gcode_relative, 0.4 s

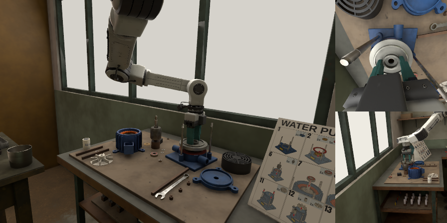R 664 122 101, 0 0 -100, -95 -30 0, 47. Base. Camera 114 -444 378, 57 80 -20, 82 -58 4

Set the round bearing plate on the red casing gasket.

G91 G1 X-0.7 Y-0.1 Z-13.9 A0.0 B0.0 C0.0 S37.0
